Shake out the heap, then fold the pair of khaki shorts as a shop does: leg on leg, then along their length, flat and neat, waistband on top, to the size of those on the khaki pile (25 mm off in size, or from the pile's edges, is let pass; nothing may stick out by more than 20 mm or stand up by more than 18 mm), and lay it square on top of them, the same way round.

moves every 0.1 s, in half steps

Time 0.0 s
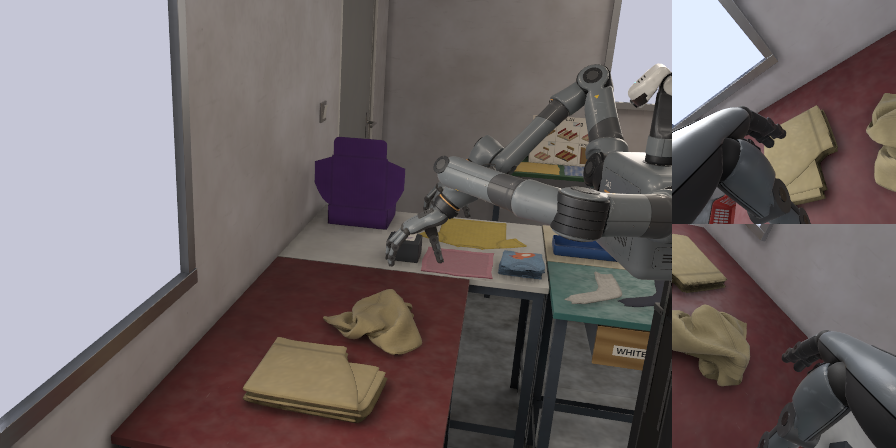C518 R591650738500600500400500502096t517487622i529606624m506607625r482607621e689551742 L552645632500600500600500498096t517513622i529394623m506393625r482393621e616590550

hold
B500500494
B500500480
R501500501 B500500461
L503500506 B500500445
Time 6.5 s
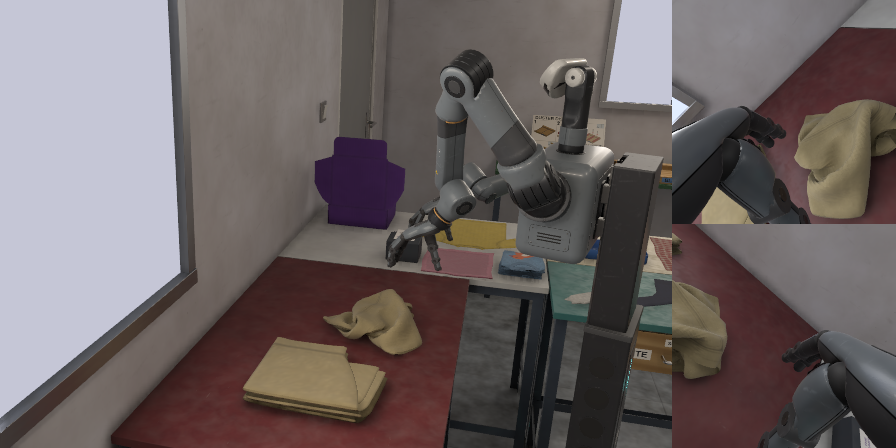C518 R581672749500600500402500520096t517487622i529606623m506607625r482607621e689618781 L558663669500600499592499460096t517513622i529394623m506393625r482393621e572536622

R501500499
hold
hold
hold
R472518483500494500500t500503501i500497501m500497500r500497500 L500500500
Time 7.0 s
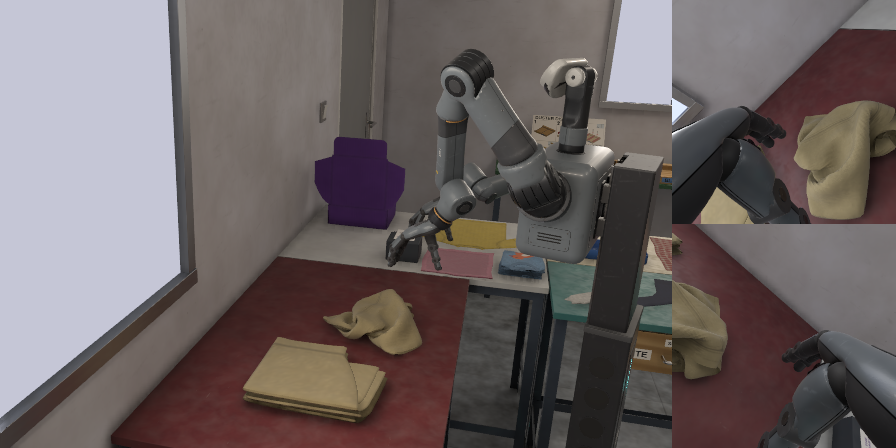C518 R581673749500600500402500520096t517487622i529606624m506607625r482607621e689618781 L558663669500600499592499460096t517513622i529394623m506393625r482393621e573535622

R445534464500488500500t500504501i500496501m500495500r500495500
R433540454500486500500t500504501i500496501m500495500
R433542454500486500500t500504501i500496500m500495500r500495500
R434542452500486500500t500505501i500498500m500499500
R437540452500486500500t500510502i500496501m500499500e428538480
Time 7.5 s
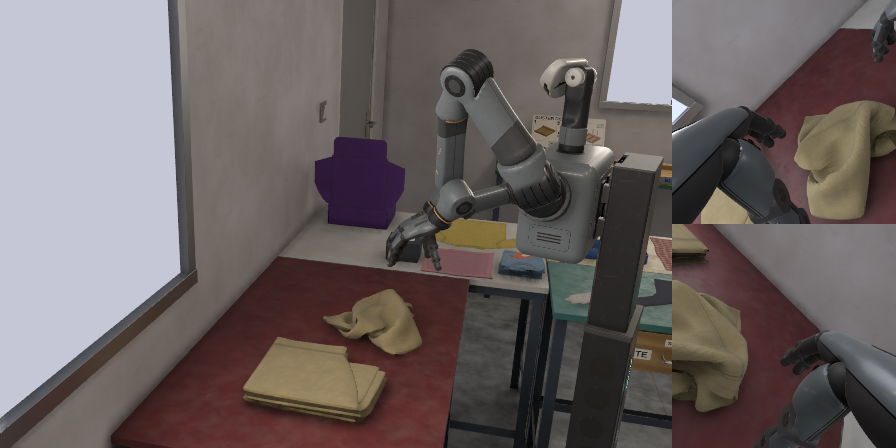C518 R563685736501600500400501506089t517494624i528600625m506601625r483599621e670635777 L558663669500600499592499460096t517513622i529394623m506393625r482393621e572535622

R439538454499486501500t500501500i500499500m500499500e431530478
R437540455499486501500m500498500e433530473
R434542455499486501500e434528469
R440542458500488500500e440522469
R464546474501492501500
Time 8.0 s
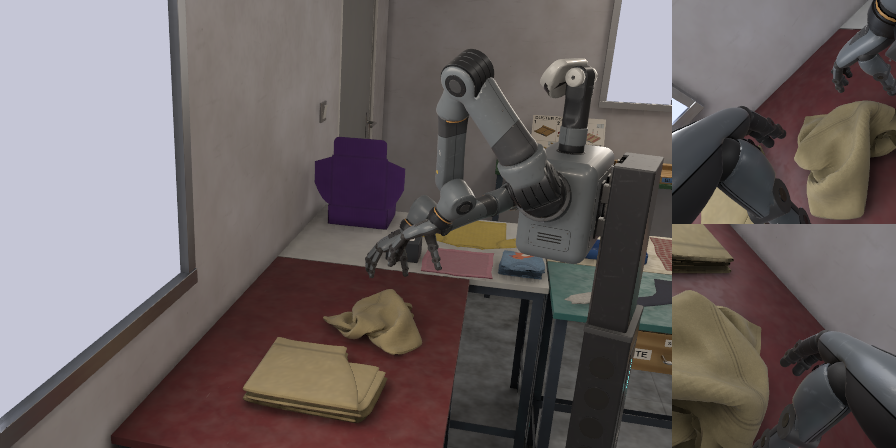C518 R546696724501600500400501494088t517495624i528598625m506599625r483599621e651642770 L558663669500600499592499460096t517513622i529394623m506393625r482393621e573535622

R489550491
R501554501499500501500
R503554503
R501554501
R500552500
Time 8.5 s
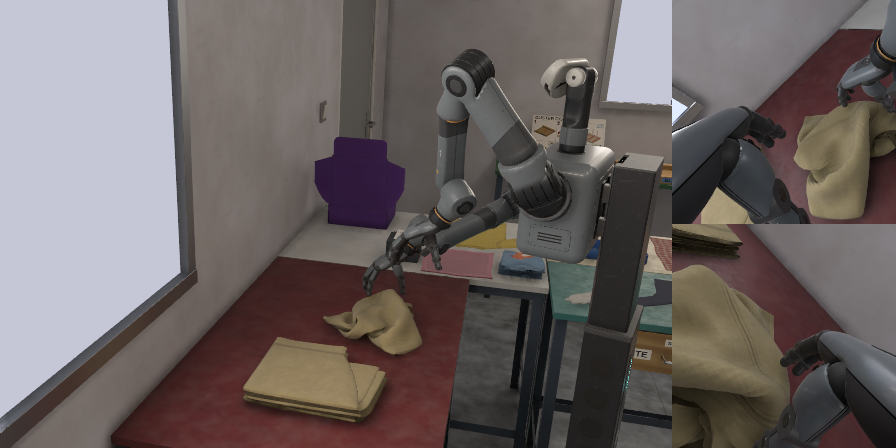C518 R546711724501600500400501493088t517495624i528598625m506599625r483599621e650648765 L558663669500600499592499460096t517513622i529394623m506393625r482393621e573535622

R500532500
hold
hold
hold
hold
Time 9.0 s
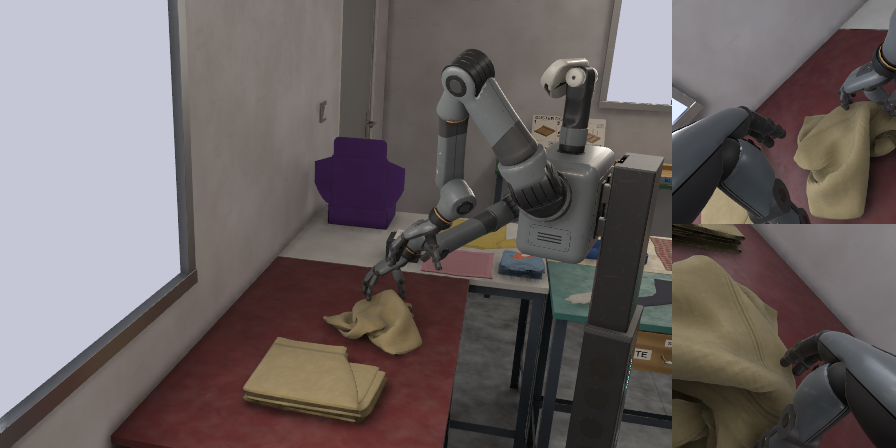C518 R546713724500600500400500493088t517495624i528598625m506599625r483599621e650650764 L558663669500600499592499460096t517513622i529394623m506393625r482393621e573535622

R500504500t500503500i500496500m500497500r500497500
R500508500t500505500i499495500m500495500r500495500
R500506500t500505500i500495500m500495500
R500502500t500505500i500495500m500495500r500495500
Rt500505500i500495500m500495500r500495500
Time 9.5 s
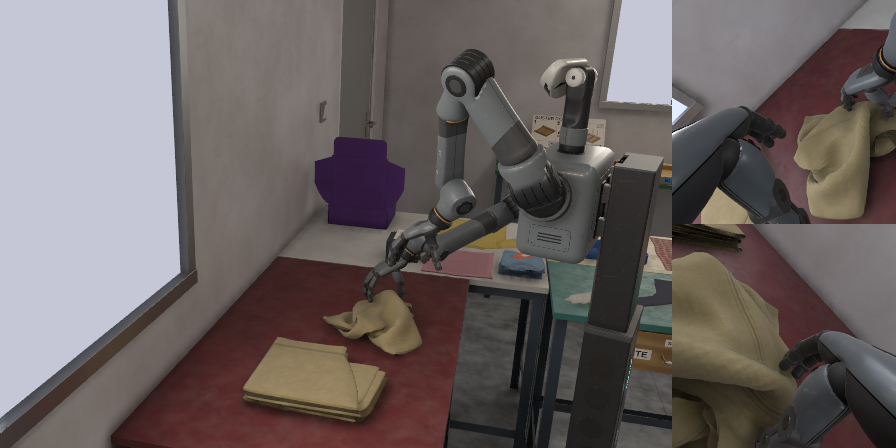C518 R546715724500600500400500493076t517500624i528592625m506593625r483594621e651650764 L558663669500600499592499460096t517513622i529394623m506393625r482393621e573535622

Rt500505500i500495500m500495500r500495500
Rt500505500i500495500m500495500r500495500
Rt500504500i500495500m500495500r500495500
Rt500504500i499495500m500495500r500495500
Rt500504500i500495500m500495500r500495500
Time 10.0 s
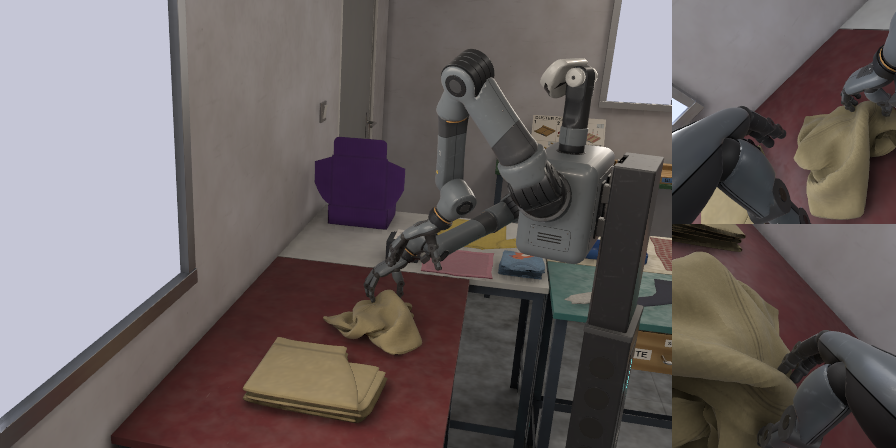C518 R546715724500600500400500493061t517507624i527584625m506585625r484585621e651650764 L558663669500600499592499460096t517513622i529394623m506393625r482393621e573535622

Rt500504500i500495500m500495500r500495500
Rt500504500i500495500m500495500r500495500
Rt500504500i500495500m500495500r500495500
Rt499504500i500495500m500495500r500495500
Rt499504500i500495500m500495500r500495500
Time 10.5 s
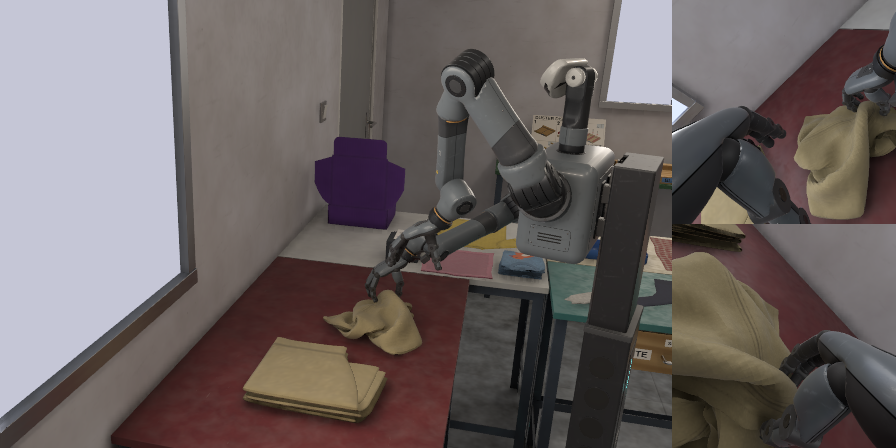C518 R546715724500600500400500493048t517512624i526576625m506578625r485577621e651650764 L558663669500600499592499460096t517513622i529394623m506393625r482393621e573535622

Rt500504500i500495500m500495500r500495500
Rt500504500i500495500m500495500r500495500
Rt500505500i500495500m500495500r500495500
Rt500505500i500495500m500495500r500495500
Rt500505500i500495500m500495500r500495500
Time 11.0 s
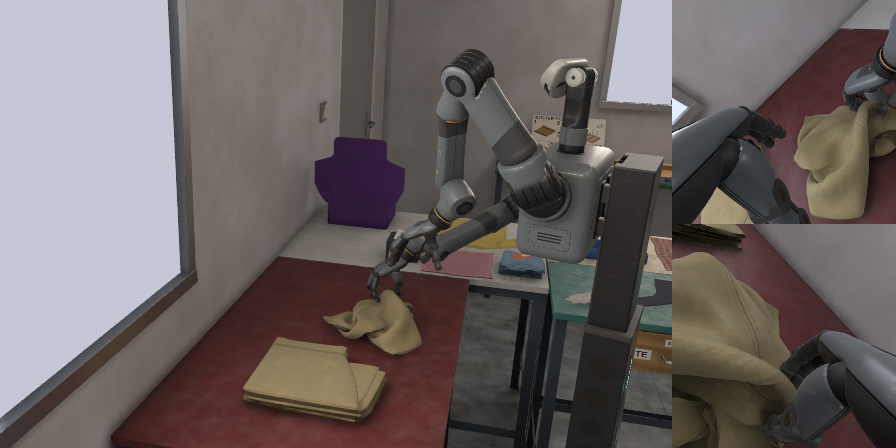C518 R546715724500600500400500493035t517518624i526569625m506571625r485569621e651650764 L558663669500600499592499460096t517513622i529394623m506393625r482393621e573535622

Rt500505500i500495500m500494500r500495500
Rt500505500i500495500m500494500r500495500
Rt500506500i499495500m500494500r500495500
Rt500506500i499494500m500494500r500495500
Rt500506500i499494500m500494500r500495500
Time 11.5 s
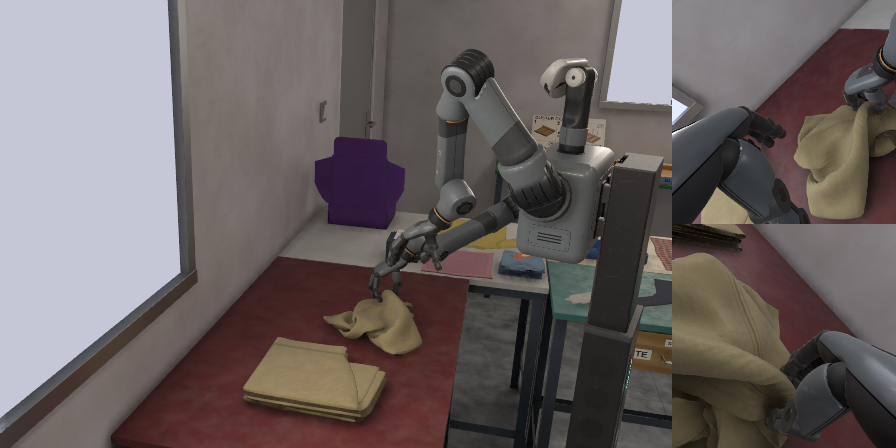C518 R546715724500600500400500493021t517525624i525561625m506563625r486562621e651650764 L558663669500600499592499460096t517513622i529394623m506393625r482393621e573535622

Rt500507499i499494499m500493499r500495500
Rt500507500i499494500m500493499r500495500
Rt500507500i499494500m500493499r500495500
R500500500t500506500i499495500m500494499r500495500
Rt500508499i499493499m500493499r500494500
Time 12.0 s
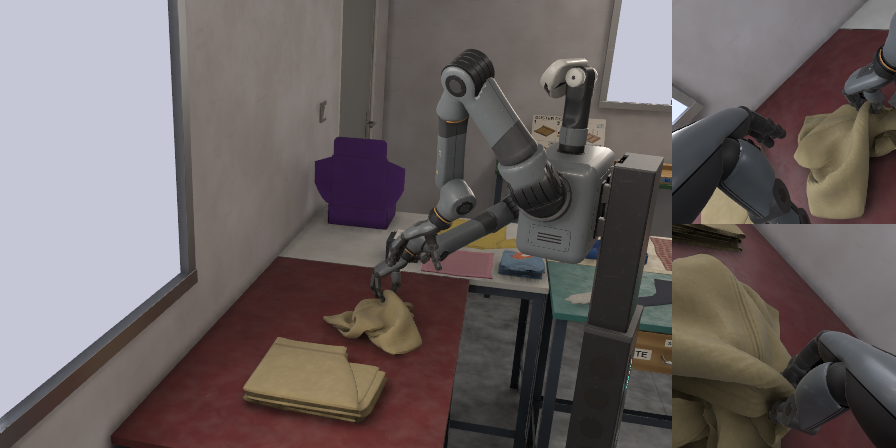C518 R546715724500600500400500493007t517531624i524553625m506556625r487554621e650650764 L558663669500600499592499460096t517513622i529394623m506393625r482393621e573535622

Rt500508499i499494499m500493499r501494500
Rt500505499m500493499r500494500
Rt501509498i500495498m500496498
Rt502522493i499488495m500493496
Rt504533487i499482492m500490494
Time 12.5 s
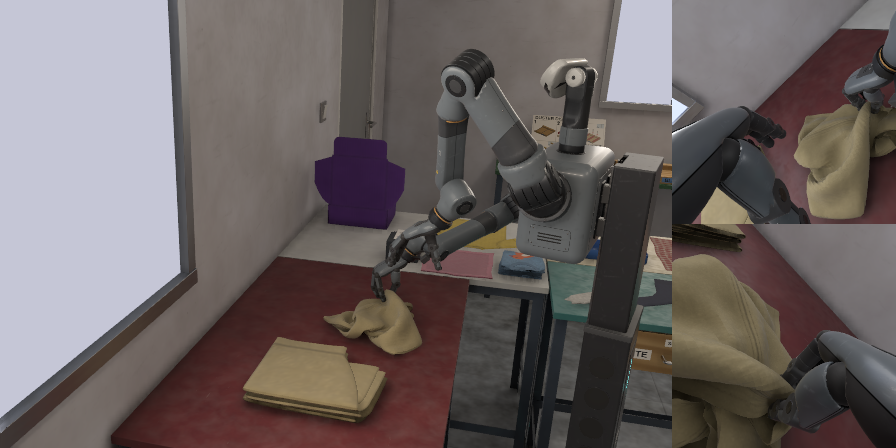C518 R546715724500600500400500493002t516533624i524551625m506554626r487547621e650650763 L558663669500600499592499460096t517513622i529394623m506393625r482393621e573535622

Rt504536484i498480491m500488494
hold
hold
Rt505535484i498480490m500487493
hold
hold
Rt505535484
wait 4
R500498500 L500498500
R500490500e499488501 L500490500e499490501
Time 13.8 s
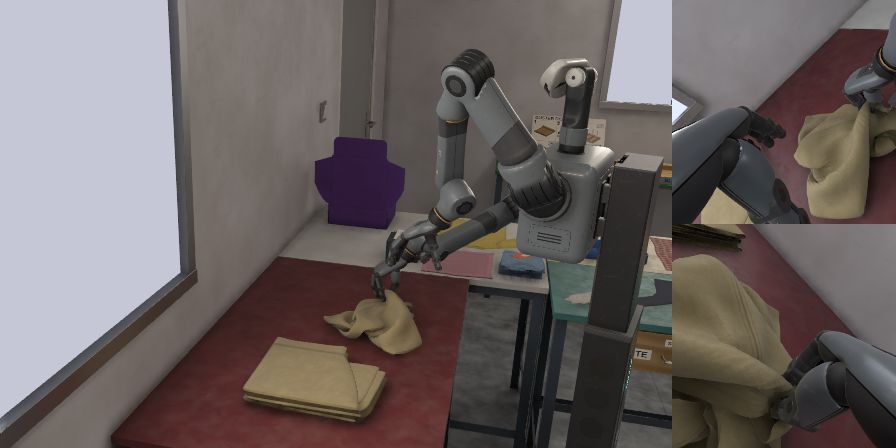C518 R546714724500600500400500493002t516534624i524551625m506554626r487547621e650650763 L558663669500600499592499460096t517513622i529394623m506393625r482393621e573535622

R500478500e499474501 L500478500e499478501
R500468500e499466501 L500468500e497468503
R500460500e500460500 L501460499e500460500
R500450500e500456503 L503450500e507454496
R501444499e501454504 L501446501e511450492
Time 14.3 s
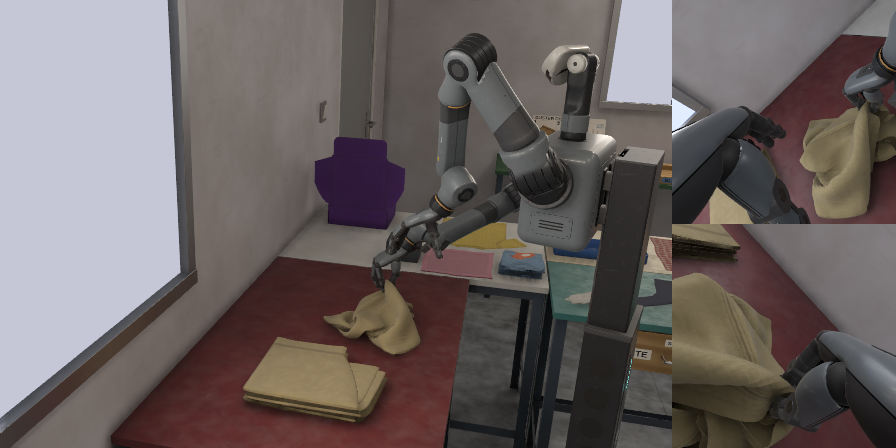C518 R545705724500600500400500493002t516534624i524551625m506554626r487547621e650640764 L558653669500600499592499460096t517513622i529394623m506393625r482393621e574526621

R501452499e500456503 L500452500e507454496
R500458500e500458500 L500458500e500458500
R499460501e500460500 L500460500e499460501
R500458500e500458500 L500460500e500460500
R500460500e500460500 L500462500e499462501
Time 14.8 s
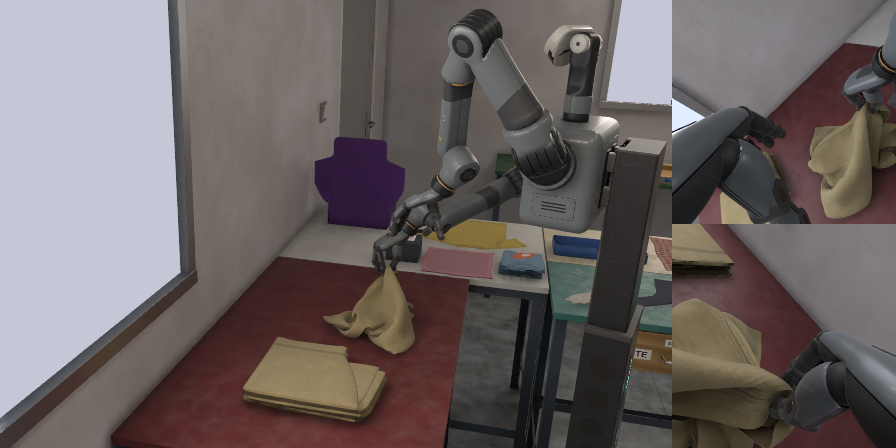C518 R545692724500600500400500493002t516534624i524551625m506554626r487547621e650629764 L558640669500600499592499460096t517513622i529394623m506393625r482393621e575513621

R501460501e500460500 L501460499e500460500
R500462500e500460500 L501460499e499460501
R500460500e500458500 L500460500e497460503
R501456499e501458501 L500458500e500458500
R500456500e501458501 L500458500e501458499
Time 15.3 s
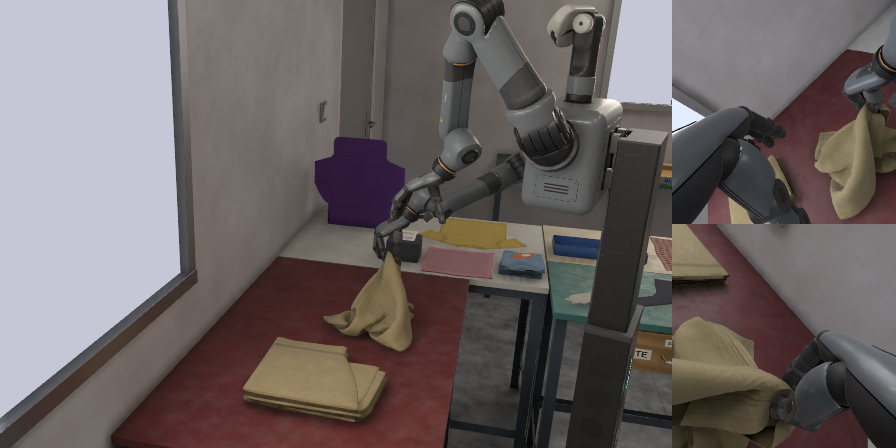C518 R545681724500600500400500493002t516534624i524551625m506554626r487547621e650617764 L558629669500600499592499460096t517513622i529394623m506393625r482393621e574502621

R500460500e500460500 L500460500e499460501
R500460500e500460500 L500460500e497460503
R501458499e500458500 L500458500e499460501
R500458500e500458500 L501458499e499460501
R500460500e500458500 L501462499e496462504
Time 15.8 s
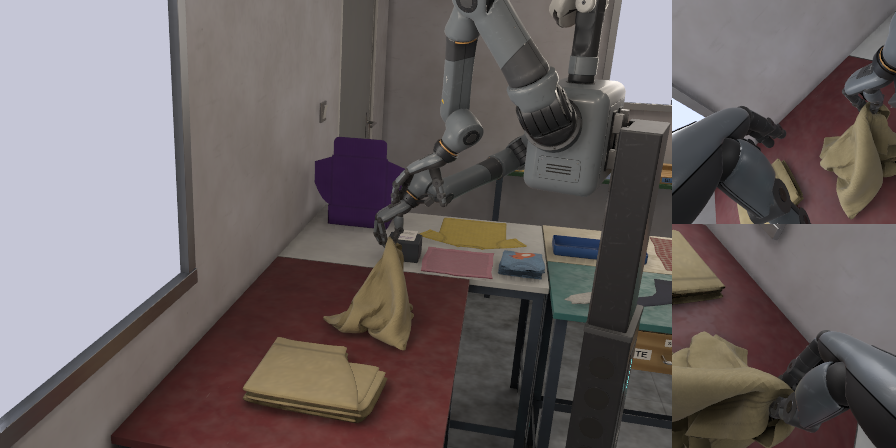C518 R545670724500600500400500493002t516534624i524551625m506554626r487547621e650606764 L558618669500600499592499460096t517513622i529394623m506393625r482393621e574491621

R500466500e500460497 L500468500e489466508
R500476500e500470497 L500476500e489476508
R500488500e500484500 L500488500
hold
hold
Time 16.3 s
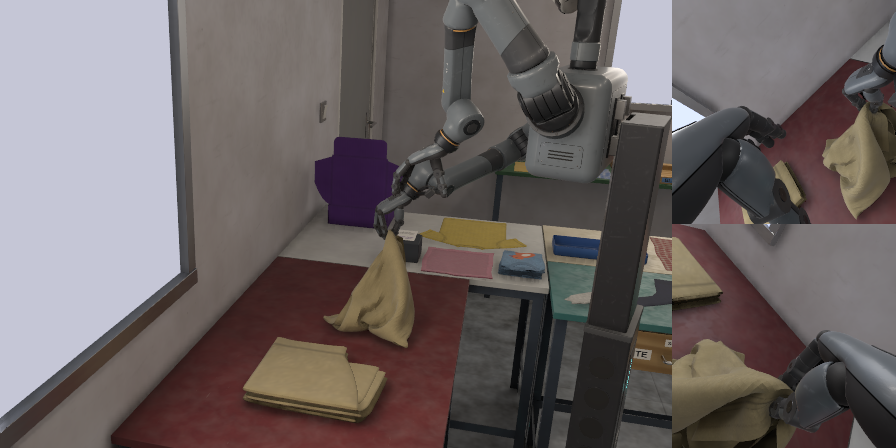C518 R545665724500600500400500493002t516534624i524551625m506554626r487547621e650600764 L558613669501600499592499460096t517513622i529394623m506393625r482393621e572485622

hold
hold
hold
L501500501
L503502503501498499500
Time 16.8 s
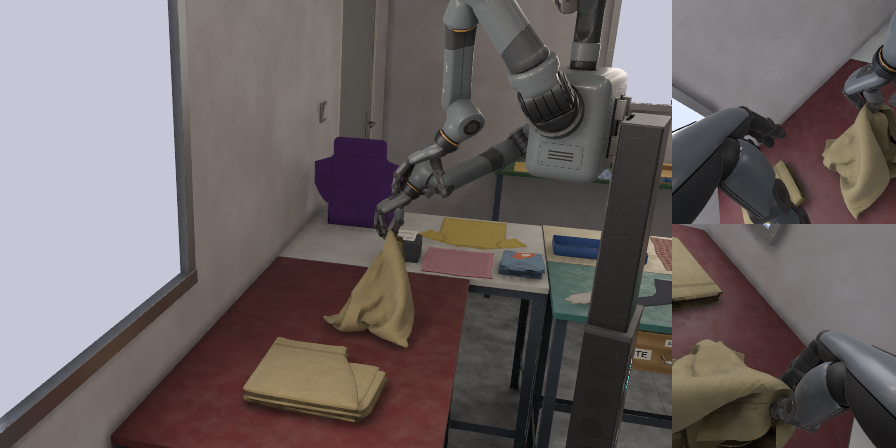C518 R545665724500600500400500493002t516534624i524551625m506554626r487547621e650600764 L558613669500600499592499460096t517513622i529394623m506393625r482393621e572485622

L504504504503494494500
L510508507506488492500
L513512510506482489500
R501498499 L515514513507478485500e473520498
L521516516510474482500e466528494
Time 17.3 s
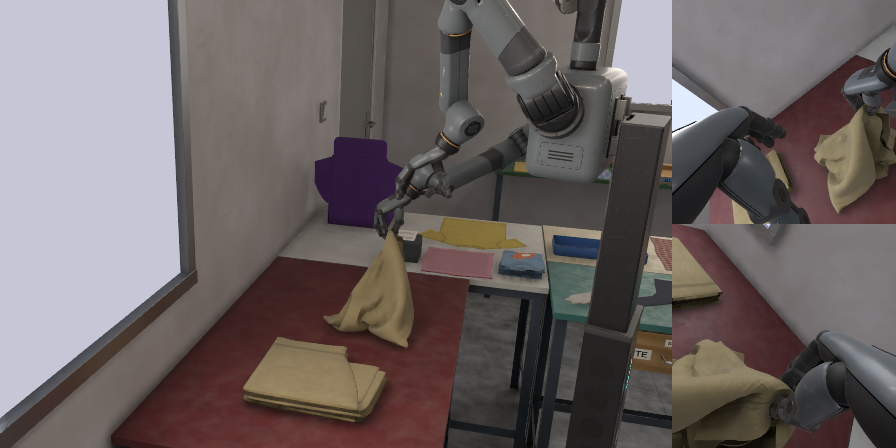C518 R545665724500600500400500493002t516534624i524551625m506554626r487547621e650600764 L561616672509599505596492472096t517513622i529394623m506393625r482393621e568489622

L524520519512470478500e463532494
L525522523512464475500e462538495
R500498500 L528522526512458472500e459542492
L529520527512452469500e458548488
L529518527511448465500e458552482
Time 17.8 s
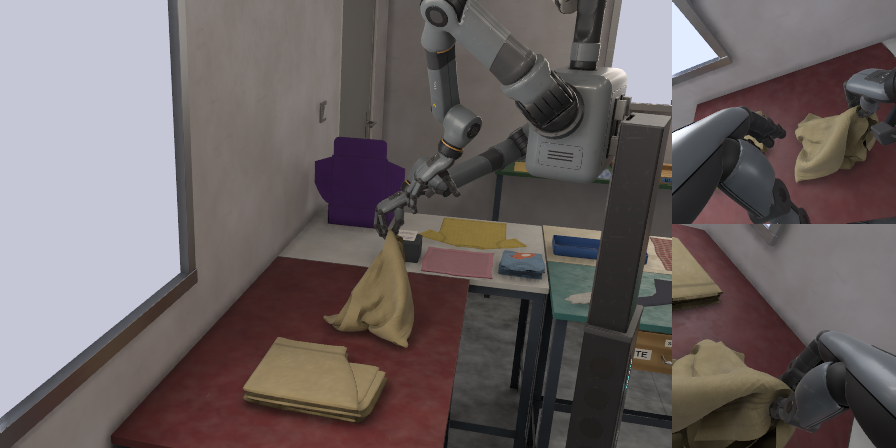C518 R545665724500600500400500493002t516534624i524551625m506554626r487547621e650600764 L569621679528593523595470506096t517513622i529394623m506393625r482393621e557500621

L529518527511442462500e458558479
L526518530509436461500e458564477
L523516530506432458500e461568474
L518512530505428456500e465572470
L512510527502424453500e470574460
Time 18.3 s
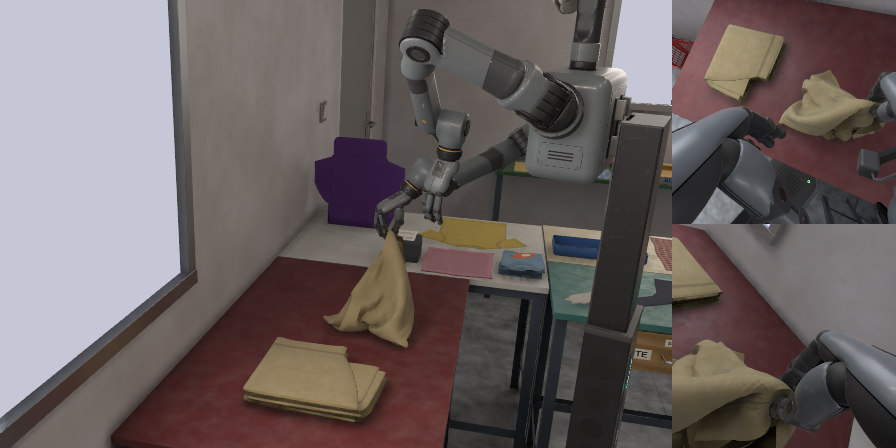C518 R545665724500600500400500493002t516534624i524551625m506554626r487547621e650600764 L576625687538579548563440548096t517513622i529394623m506393625r482393621e546517615

L505508523499420450500e477578456
L495506521497418450500e482576453
L487506515492418449500e490576452
L479508510488416447500e495574446
L469508502485416445500e504574446
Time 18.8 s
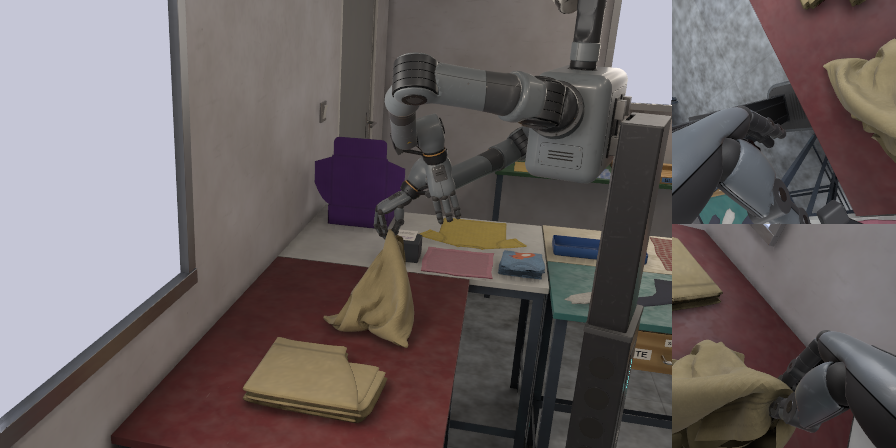C518 R545665724500600500400500493002t516534624i524551625m506554626r487547621e650600764 L574627694522566572471434570096t517513622i529394623m506393625r482393621e542538603

L462508495484416443500e511570442
L454510486481416443500e515564438
L444512476481418443500e524554441
L440514466481420443500e528550440
L437516458480422444500e531540443
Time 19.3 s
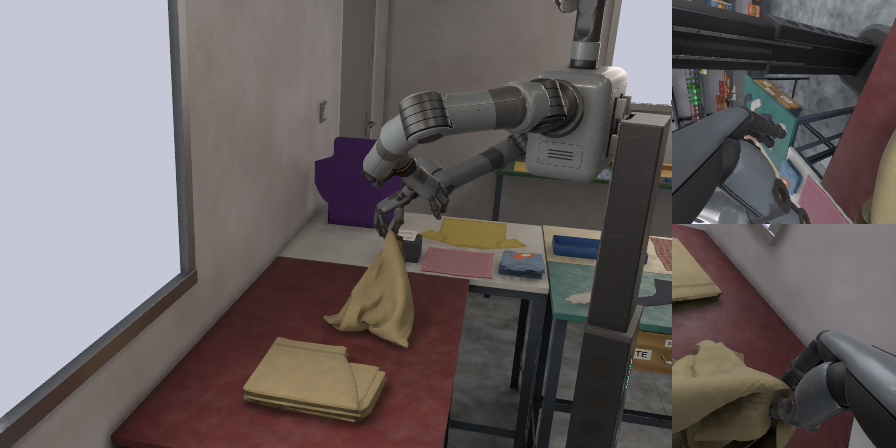C518 R545664724500600500400500493002t516534624i524551625m506554626r487547621e650599764 L562630691504572569408475531096t517513622i529394623m506393625r482393621e547554587

L434518449480424444500e536536440
L432516441481428446500e538530444
L432516432483432447500e538526450
L433514428485436450500e539514451
L436514422488438453500e536506457
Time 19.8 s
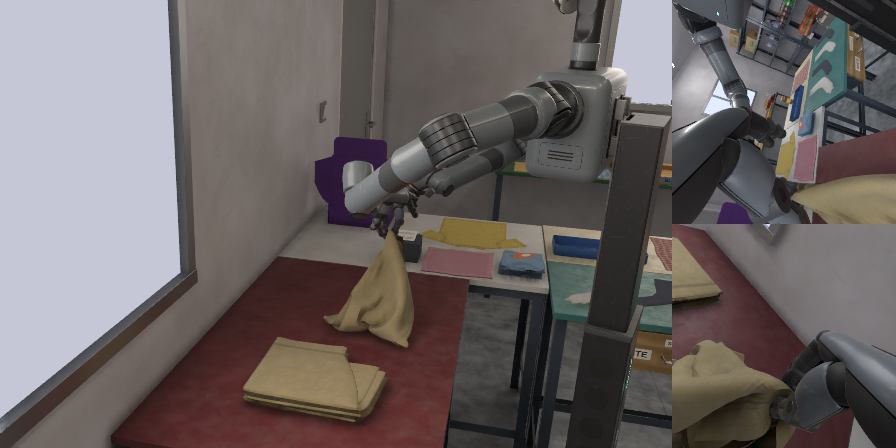C518 R545665724500600500400500493002t516534624i524551625m506554626r487547621e650600764 L543635674502584555411526463096t517513622i529394623m506393625r482393621e557562572

L438512418488442456500e536502460
L443510418489446460500e535502464
L449506418492452463500e535500467
L453504420494456467500e529496472
L459502426493460470500e529492475
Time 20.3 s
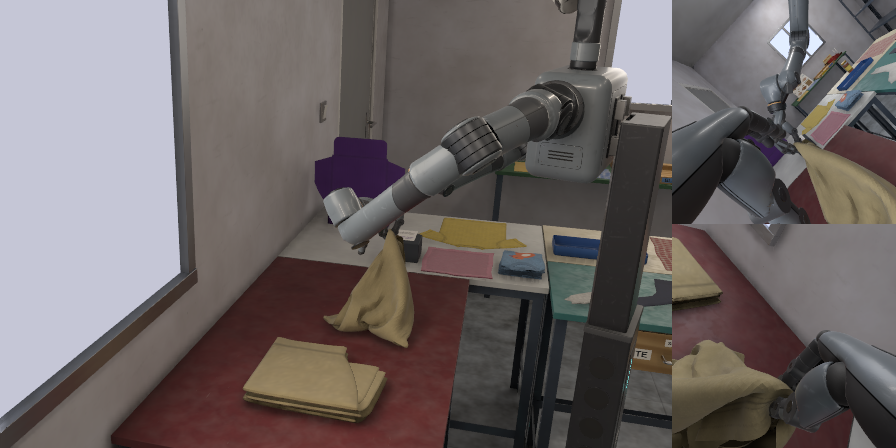C518 R545665724500600500400500493002t516534624i524551625m506554626r487547621e650600764 L526638649510587549462549421096t517513622i529394623m506393625r482393621e566562563

L463500430495462474500e522492479
L467498437498468477500e520488483
L473496446499472482500e519494485
L477496453497478486500
L484498463497482489500
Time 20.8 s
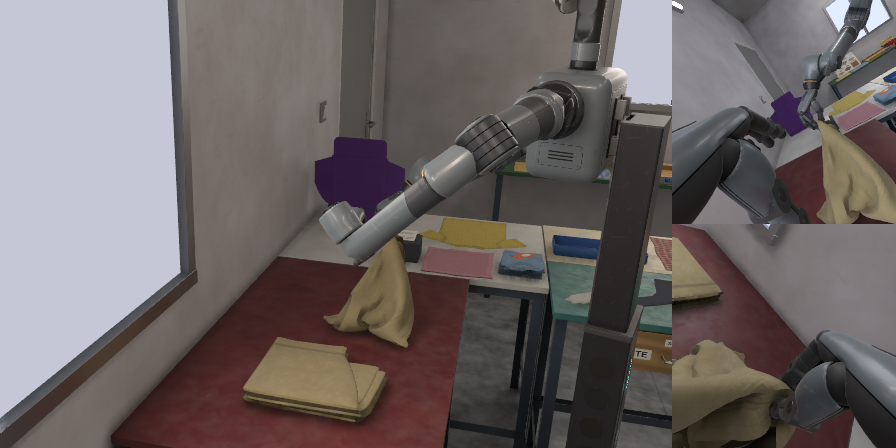C518 R546665724500600500400500493002t516534624i524551625m506554626r487547621e650600764 L517637632514586550497550414096t517513622i529394623m506393625r482393621e571559558

L486496471500486492500
L492498480500492494500
hold
L500500497499498499500
hold
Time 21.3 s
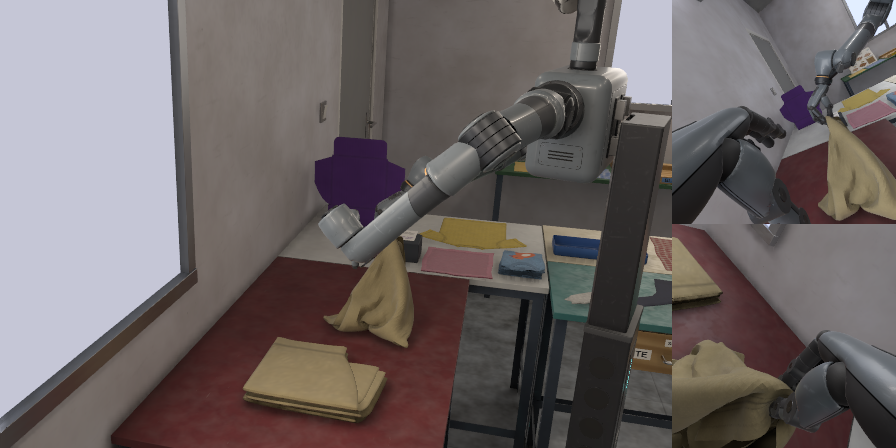C518 R545665724500600500400500493002t516534624i524551625m506554626r487547621e650600764 L515637628514585550506550414096t517513622i529394623m506393625r482393621e572558557

L501500501
hold
hold
hold
R496460499498502507500
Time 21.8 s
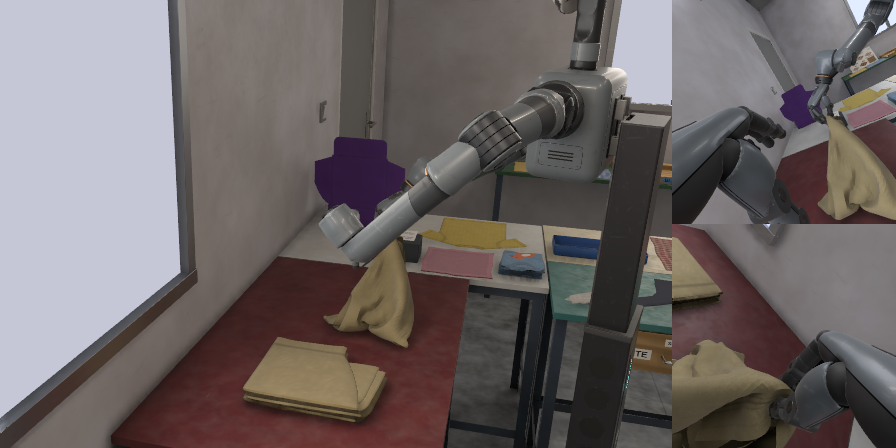C518 R545664724500600500400500493002t516534624i524551625m506554626r487547621e650600764 L515637628514585550506550413096t517513622i529394623m506393625r482393621e572558557

R492420497500504514500
R490406496500504517500
R490408496500502517500
R487406496500502517500
R489408497501504516500e498482516
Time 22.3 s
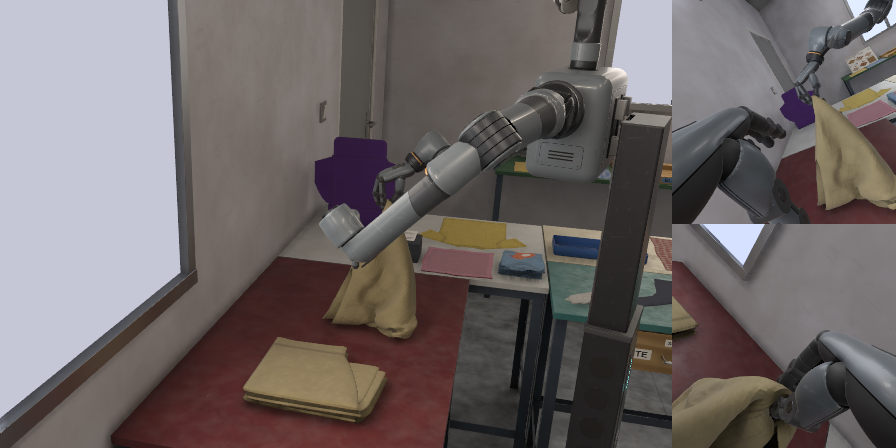C518 R542638722484599500401484497002t516535624i524551625m506554626r487547621e653597767 L515637628514585550506550413096t517513622i529394623m506393625r482393621e572558557

R489408494498504516500e497480514
R487408496498502516500
R489408497500502517500
R490408496500504517500
R490408496500504517500
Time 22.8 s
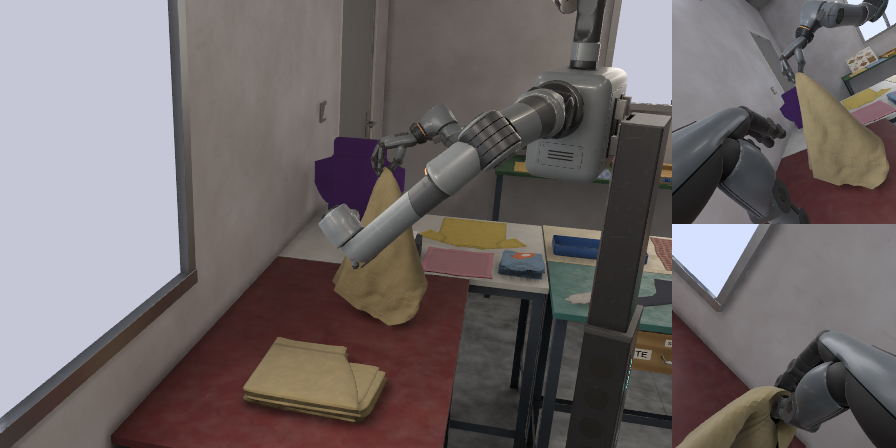C518 R538613721469595500405469500002t516535624i524551625m506554626r487547621e652593770 L515637628514585550506550413096t517513622i529394623m506393625r482393621e572558557

R489408494500502517500
R489408494500502517500e483480508
R489414494500504514500e480480508
R494448497500502508500
R500482497
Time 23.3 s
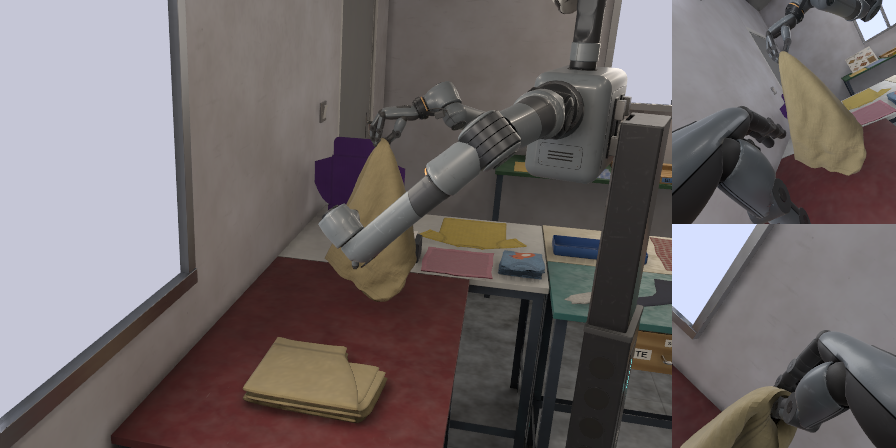C518 R535594720458591501409458502001t516535624i524551625m506554626r487547621e647589771 L515637628514585550506550413096t517513622i529394623m506393625r482393621e572558557

hold
hold
hold
hold
R500486500
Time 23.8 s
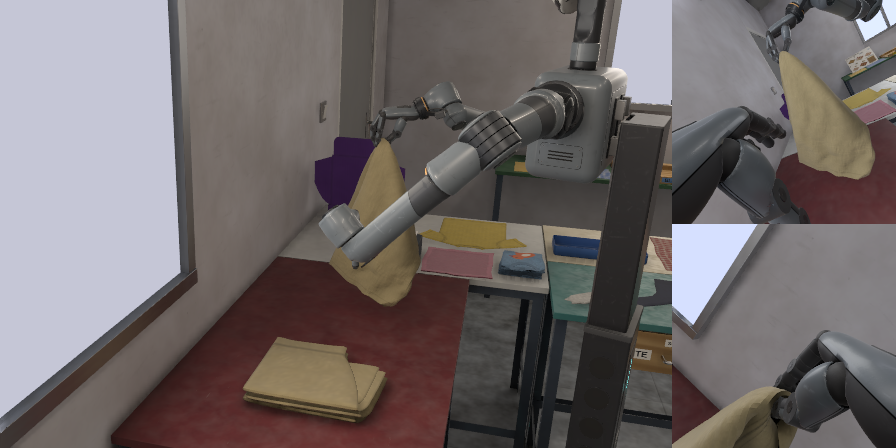C518 R535594720458591501409458502001t516535624i524551625m506554626r487547621e647589771 L515637628514585550506550413096t517513622i529394623m506393625r482393621e572558557

R500420500
R503362500
R504396499
R503478497
R499582501e528536495
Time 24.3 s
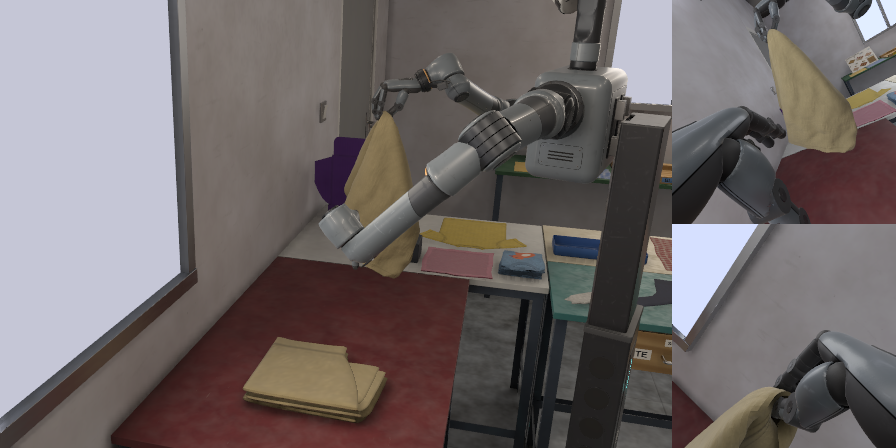C518 R535577720457590501410457502001t516535624i524551625m506554626r487547621e641580773 L515637628514585550506550414096t517513622i529394623m506393625r482393621e572558557

R499650504e553566485
R503616503e540552487
R503528500e510512496
R501414499e473462512
R501344496e449428519
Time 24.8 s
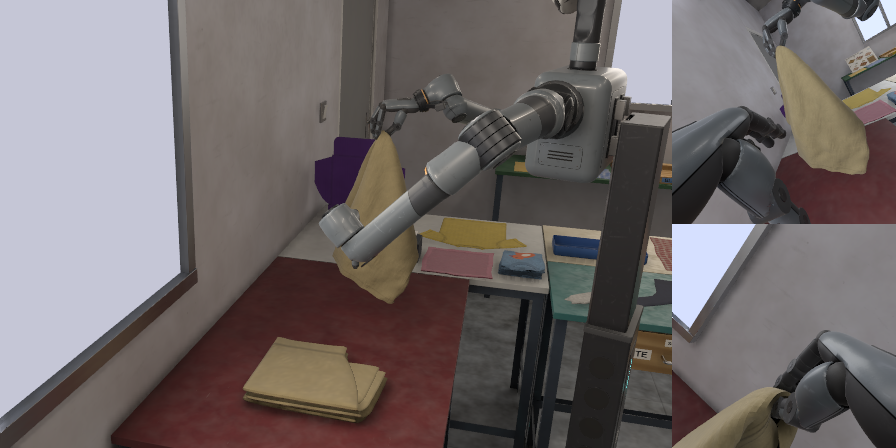C518 R534584721457590501410457502001t516535624i524551625m506554626r487547621e646586772 L515637628514585550506550413096t517513622i529394623m506393625r482393621e572558557

R504382493e462444512
R503470497e491484503
R500574503e524534493
R500634506e544564485
R501604504e536550488
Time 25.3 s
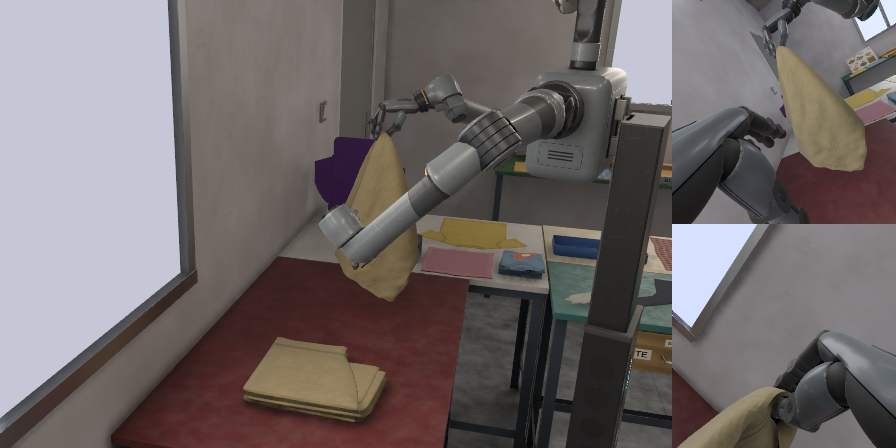C518 R535593721458591501409458502001t516535624i524551625m506554626r487547621e646586772 L515637628514585550506550413096t517513622i529394623m506393625r482393621e572558557

R503536500e514518495
Re503500500
hold
hold
hold
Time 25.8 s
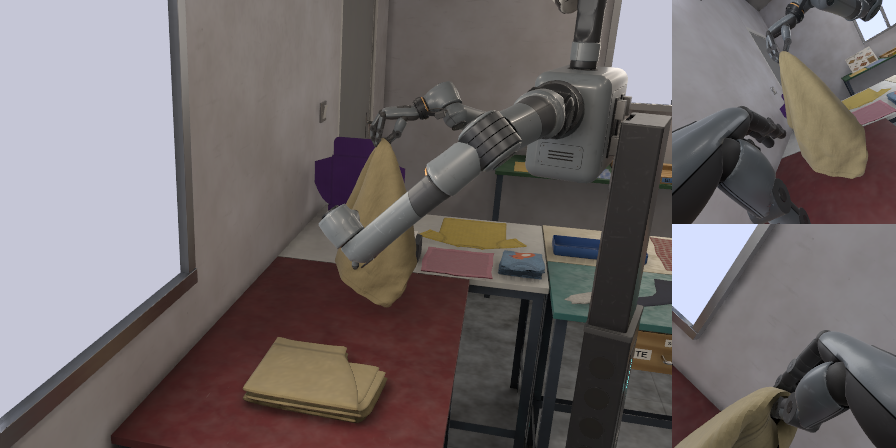C518 R535594720458591501409458502001t516535624i524551625m506554626r487547621e647588771 L515637628514585550506550413096t517513622i529394623m506393625r482393621e572558557

hold
hold
hold
hold
hold
